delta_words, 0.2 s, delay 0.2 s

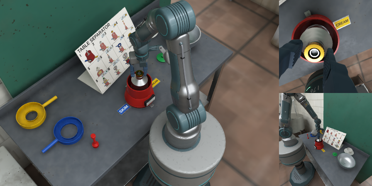R 17 1232 978, 8 100 1, 99 -8 9, 46. Base. Camera 1442, 0 82 57, 100 0 0

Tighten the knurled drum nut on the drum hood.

R left 3 away 6 tipaway 1 ccw 17 B500500500
